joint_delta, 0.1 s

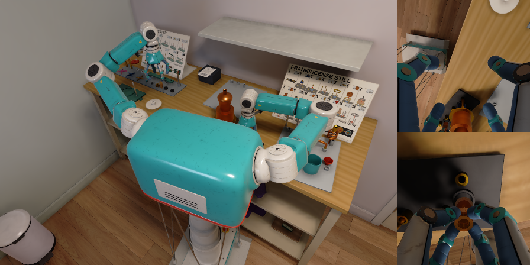R joints 81 39 -73 113 -94 88 75, 372 -86 940, 0 0 -100, -97 -25 0, 17, tips 0 -15 123, 15 0 123, 0 16 123, -16 0 123. L joints 80 83 -43 103 -70 115 100, 394 382 1177, 0 0 -100, 57 82 0, 80, tips 0 47 123, 47 0 123, 0 -46 123, -47 0 123. Torso joints 451. Base. Camera -469 -287 1798, 63 35 -70, 41 -91 -8

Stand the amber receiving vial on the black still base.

R499500500499499499498485t500508496i487500493m500487494r513500494 L500500500500500500500501t500500500i500500500m500500500r500500500 B500500500
